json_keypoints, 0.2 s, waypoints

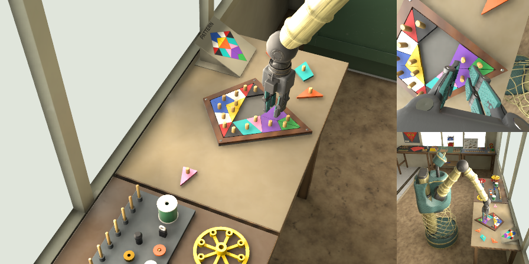R 590 -433 70, 1 -1 -100, -91 42 -1, 24. Base. Camera 523 787 1281, 16 -65 -74, -97 -23 -2
{"arm": {"points": [589.6, -432.5, 190.1, 610.3, -442.6, 70.3, 570.4, -423.9, 69.9]}, "base": [0.0, 0.0, 0.000]}

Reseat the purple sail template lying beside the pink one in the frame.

{"arm": {"points": [590.7, -419.2, 180.1, 611.6, -426.8, 60.1, 570.6, -410.7, 60.0]}}
